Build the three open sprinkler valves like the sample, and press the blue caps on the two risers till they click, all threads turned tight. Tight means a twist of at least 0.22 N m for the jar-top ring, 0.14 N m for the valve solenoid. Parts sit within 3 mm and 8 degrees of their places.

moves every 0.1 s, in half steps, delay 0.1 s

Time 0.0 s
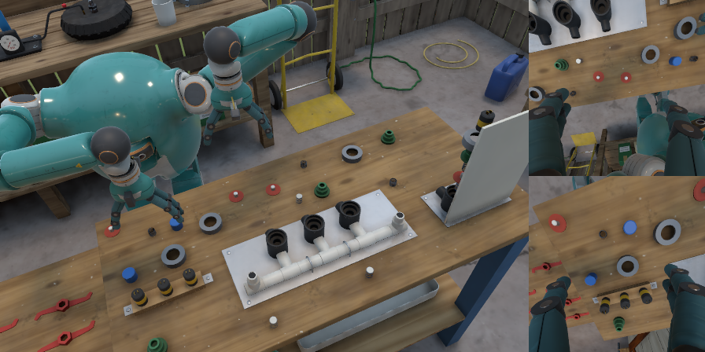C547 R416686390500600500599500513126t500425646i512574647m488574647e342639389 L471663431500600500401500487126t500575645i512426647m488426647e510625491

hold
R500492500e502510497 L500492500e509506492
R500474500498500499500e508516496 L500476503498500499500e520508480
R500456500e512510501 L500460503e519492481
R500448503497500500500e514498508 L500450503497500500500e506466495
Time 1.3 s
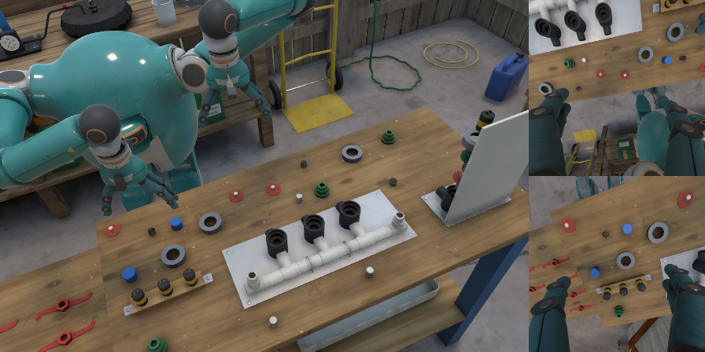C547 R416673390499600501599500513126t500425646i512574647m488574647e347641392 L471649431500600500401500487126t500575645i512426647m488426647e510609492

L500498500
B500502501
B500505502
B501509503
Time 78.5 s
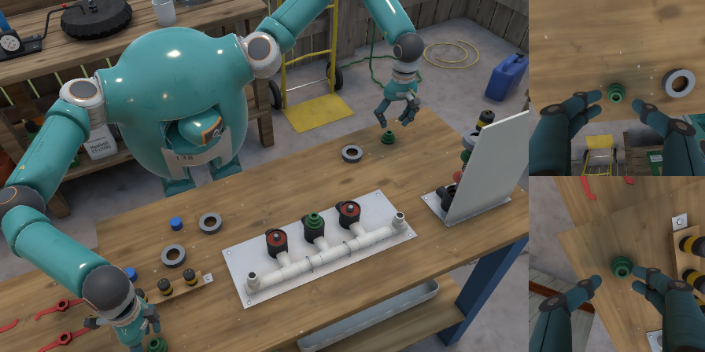C547 R423706327500600500489500599042t500470646i512529647m488529646e365650374 L579703478499600501403500477042t500530645i512471647m488471646e545613536

L502518499
L500508500
L500504500
hold
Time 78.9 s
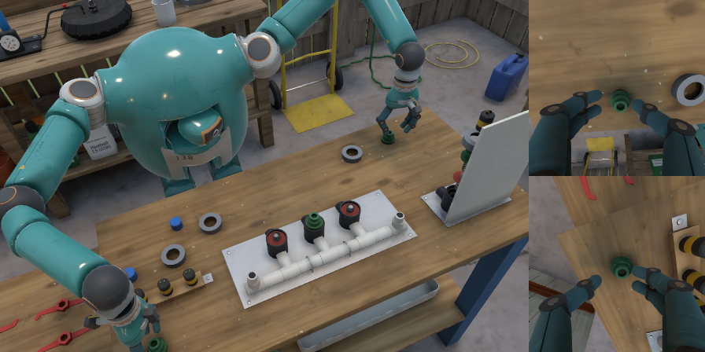C547 R423706327500600500489500599042t500470646i512529647m488529646e365650374 L579706478500600500403500477042t500530645i512471647m488471646e546613535

hold
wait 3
L501498502
hold
hold
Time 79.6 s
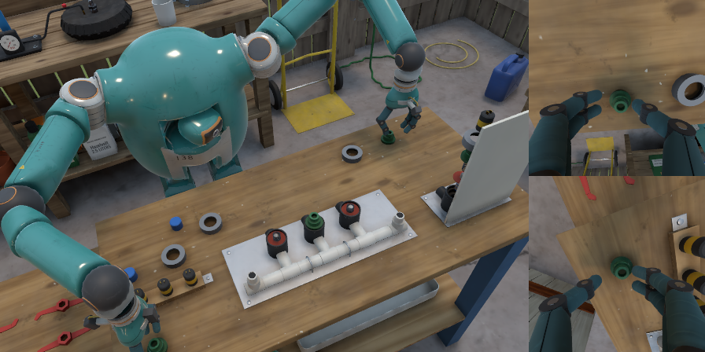C547 R423706327500600500489500599042t500470646i512529647m488529646e365650374 L579706478500600500403500477042t500530645i512471647m488471646e546613536

hold
R500502507t500503499i500498500m500499500 L492502510t500499500i500501500m500501500
R497506514t500506498i500496499m500496499 L486504519t500495499i500504499m500503499
R498518511t500502500i500498500m500499500 L485502520t500499500i500501500m500501500
R499528503t500505499i500496499m500496499 L488504515t500496499i500504499m500503500
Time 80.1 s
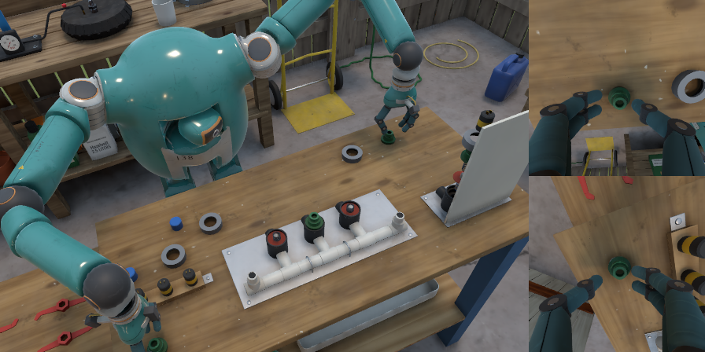C547 R423707329500600500489500599037t500473645i512527646m488527646e363651374 L578707481500600500403500477038t500528645i512473646m488472646e544612537

R502532499t500498501i500500501m500500501 L496516508t500500501i500500501m500500501
R500530500i500501500 L498528501t500496500i500503500m500503500
R500524500 L500532500t500501501i500499501m500500501
R500516500t500499500i500501500 L500528500
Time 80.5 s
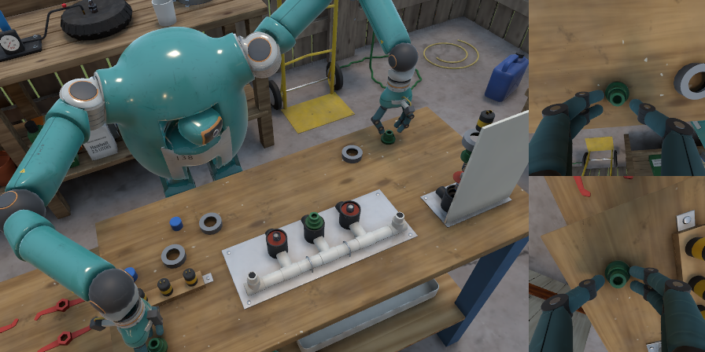C547 R423714329500600500489500599037t500473645i512526647m488527647e363654374 L576711482500600500403500477034t500525645i512475647m488473646e545612536

L500522500
L500516500i500499500
L500508500
hold
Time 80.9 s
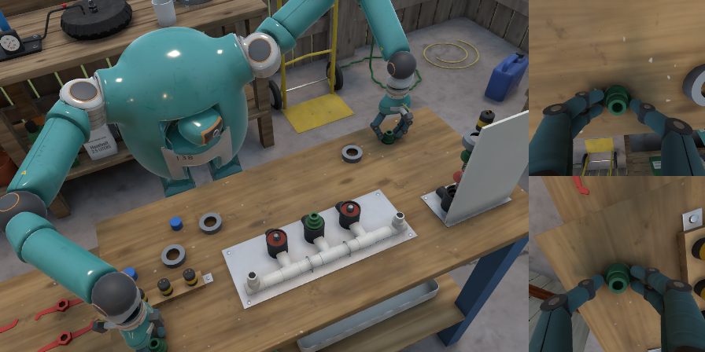C547 R423715329500600500489500599037t500473645i512527647m488527647e363655374 L576715482500600500403500477037t500527646i512474647m488473647e546613535

hold
hold
R500502500t500505500i500495500m500494500 Lt500495500i500506500m500506500
L500502500
Ri500495500m500494500 Lt500495500m500506500
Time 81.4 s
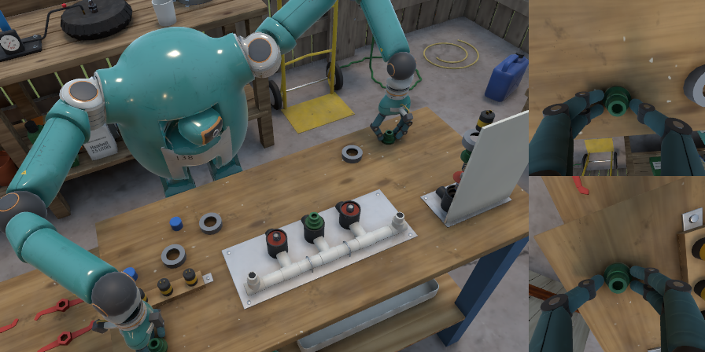C547 R423715329500600500489500599031t500476645i512524647m488523647e363655374 L576715482500600500403500477030t500524646i512477647m488476647e546613535

R500498500t500505500i500495500m500494500 L500498500t500495500i500506500m500506500
R501484502t500501500i500495500m500499500 L500482500t500499500i500501500m500506500e495502511
R504462502i500495500 L499462498t500498499i500502499m500502499
R510428508t500503499i500498499m500495498e502460499 L495430489t500494498i500504498m500504498
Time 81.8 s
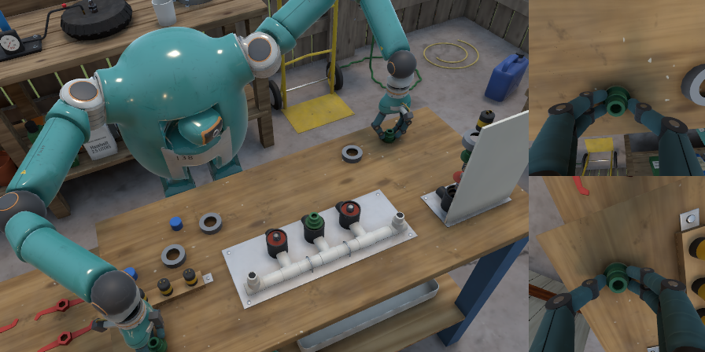C547 R423711329500600500489500599027t500477646i512520647m488522647e363653374 L576712482500600500403500477027t500523646i512479647m488479648e545613537

R520404518t500508497i500497498m500493497 L486406476t500490497i500507498m500506497
R539404536m500493498 L474408455t500489496i500508498m500509497
R561426555i500497499 L463426431
R584454571t500507498 L450456406501500502500
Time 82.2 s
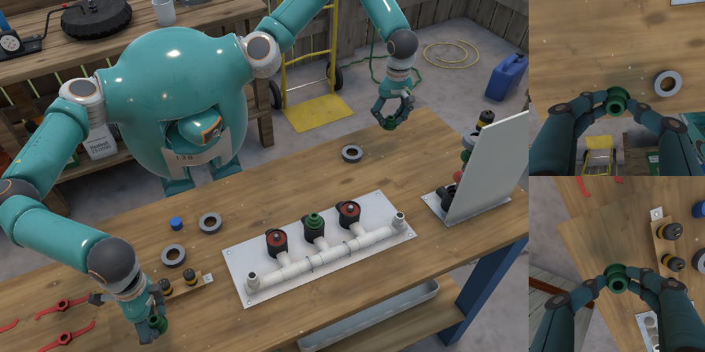C547 R431692337500600500489500599025t500478645i512520646m488522647e367644373 L571693472501600500403501477024t500521645i512480647m488480647e543611538

R598478583i500496499m500492498 L441480388
R604492589e568494500 L438494380t500491497i500508497
R604498589t500507498e573492504 L438498380
R603500592m500491497 L438500380
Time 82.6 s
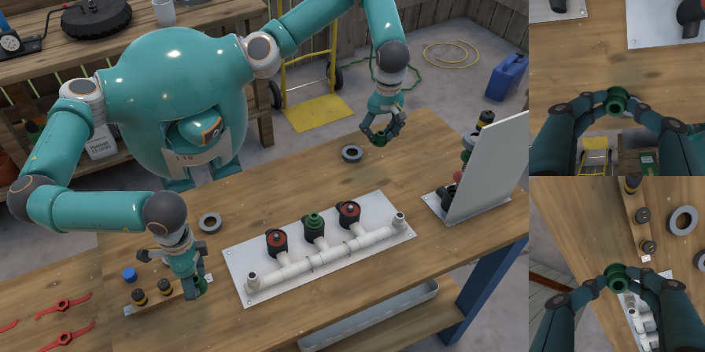C547 R453690355500600500489500599025t500479645i512520646m488522647e382643373 L558690447500600500403500477024t500521645i512480646m488480647e557622520

R603500592i500495499 L438500380
R602500590 L438500380e529564369
R601502588t500508498 L439502382499500503500e512552364
R591504581 L444504393
